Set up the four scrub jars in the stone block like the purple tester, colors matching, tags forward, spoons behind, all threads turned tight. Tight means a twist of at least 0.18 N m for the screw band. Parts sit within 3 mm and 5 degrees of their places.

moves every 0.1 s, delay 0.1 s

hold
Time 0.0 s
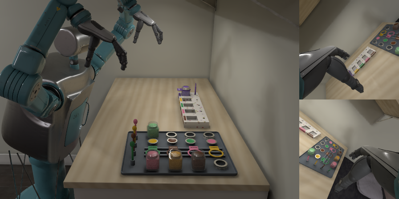C521 R464553463500600500599500485096t515488623i521606624m504606625e412559428 L495553579500600500401500515096t515512623i523394624m506394625e463546643

hold
Li501500500
Li502500500m501500500
Li502500500m502500500
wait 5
B501496495
B504487482
B507474465
B510462450
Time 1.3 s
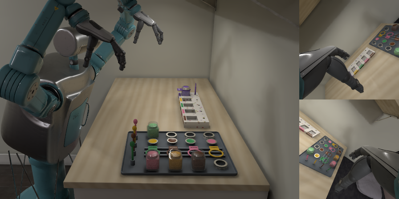C521 R461553457500600499598500481096t515488623i521606624m504606625e405559420 L496553572500600499402500519096t515512623i523394624m506394625e468546632

B512454440
B513451435
B512452436
B510457442
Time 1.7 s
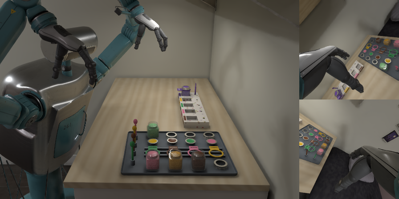C521 R442553420500600500593500464096t515488623i521606624m504606625e380559394 L498553526500600500407500536096t515512623i523394624m506394625e481546590

B508466454
B506478469
B503490487
hold
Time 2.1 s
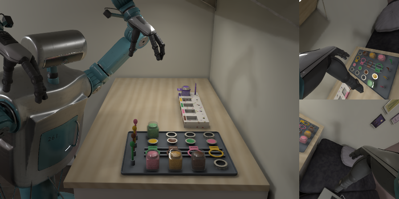C521 R425553397500600500588500452096t515488623i521606624m504606625e364559382 L494553496500600500412500548096t515512623i523394624m506394625e485546567

hold
hold
hold
hold
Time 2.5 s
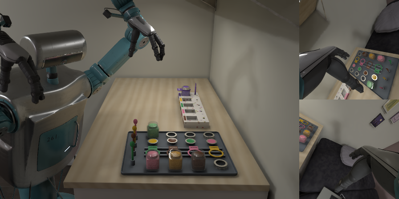C521 R426553398500600500588500453096t515488623i521606624m504606625e365559382 L494553497500600500412500547096t515512623i523394624m506394625e485546568

hold
L502505496t500498501i501505501m500502500
L505512492500499500500t500493501i501511501m500508500
L509521486500496500500t500488501i500514501m500512500
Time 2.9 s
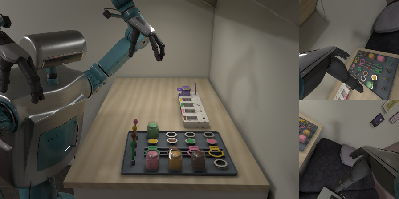C521 R426553398500600500588500453096t515488623i521606624m504606625e365559382 L495555496500600500412500547096t515511623i524398625m506395625e486547567

L512529480500494500500t500487501i500512500m500512500
L515536475500491500500i500511500m500512500
L518540472500488500500t500495499i500510500m500512500
L518542470500487500500t500497498i500504500m500510500e508507476
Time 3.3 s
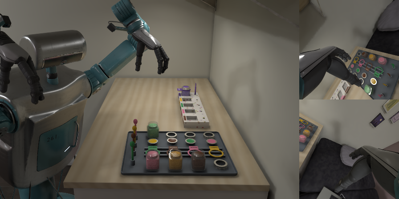C521 R426553398500600500588500453096t515488623i521606624m504606625e365559382 L500568487500600500407500537070t515497626i524414626m506410625e490550561

L518542470500487500500t500492499i500503500m500505500
L518542471499487499500t500498500i500503500
L519543471499487499500t500487500i499509499m500507499
L518543471499487500500t500497500i500501500m500501500
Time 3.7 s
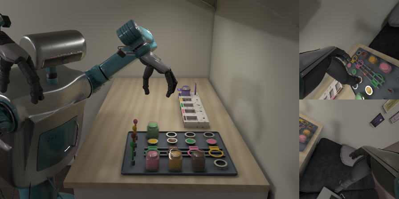C521 R426553398500600500588500453096t515488623i521606624m504606625e365559382 L508586475500600500402500519059t515492624i524419626m506417625e493555549

L518542471500487500500t500492500i500502500m500504500e504515466
L518543471500487500500t500501499i501496500m501498500e501514466
L517543472500488499500t500501500
L515539475499490499500m500498500
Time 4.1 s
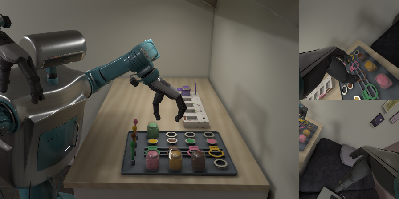C521 R426553398500600500588500453096t515488623i521606624m504606625e365558382 L516604462499600500400499500050t515486624i524421625m506420625e494562534

L512535480499492500500i500499500
L508528487500495500500
L505520492
L502512496
